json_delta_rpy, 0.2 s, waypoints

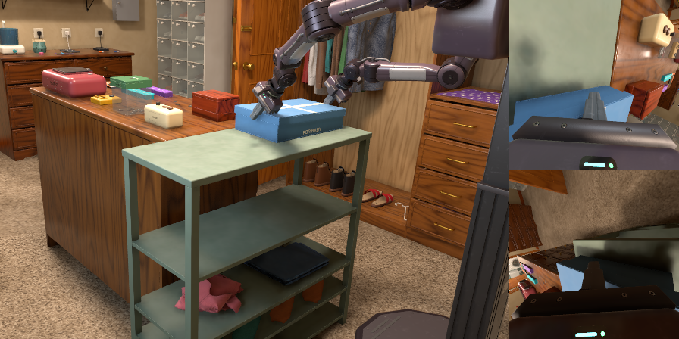R 687 -204 976, 61 -6 -79, -79 3 -61, 0. L 704 199 979, 62 1 -78, 78 -3 62, 0. Base. Camera -475 1421 1362, 65 -68 -33, -71 -70 5

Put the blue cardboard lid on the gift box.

{"right": {"position": {"x": 0.6, "y": 9.0, "z": 0.8}, "rotation": {"roll": 0.5, "pitch": -0.1, "yaw": 0.4}}, "left": {"position": {"x": -0.4, "y": -9.8, "z": -1.5}, "rotation": {"roll": -0.3, "pitch": 0.1, "yaw": -0.5}}}
